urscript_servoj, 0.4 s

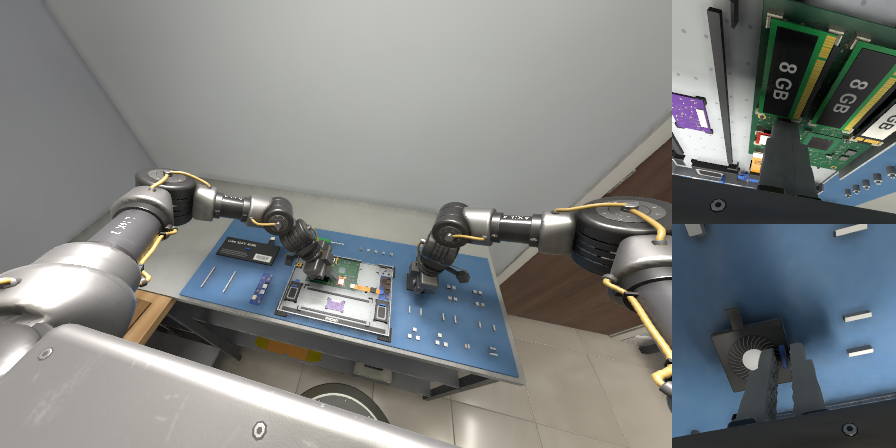R joints 83 18 -115 91 -64 -7 72, 503 -152 39, 0 0 -100, -100 -2 0, 13. L joints 74 34 -108 99 -38 -3 60, 478 112 39, 1 -50 -86, 100 2 0, 0. Torso joints 801. Base. Head 14 48. Camera 126 19 695, 65 16 -74, 24 -97 0
servoj([1.4555, 0.3060, -1.9997, 1.5905, -1.1123, -0.1152, 1.2624]) # right
rq_move(226) # right
servoj([1.2958, 0.5905, -1.8898, 1.7333, -0.6626, -0.0470, 1.0468]) # left
rq_move(255) # left
set_torso([0.801])
set_base([0.000, 0.000, 0.0000])
set_head([0.2431, 0.8364])

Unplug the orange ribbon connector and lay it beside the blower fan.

servoj([1.4719, 0.3115, -1.9892, 1.6104, -1.1288, -0.1081, 1.2756]) # right
set_base([0.000, 0.000, 0.0002])
set_head([0.2411, 0.8365])
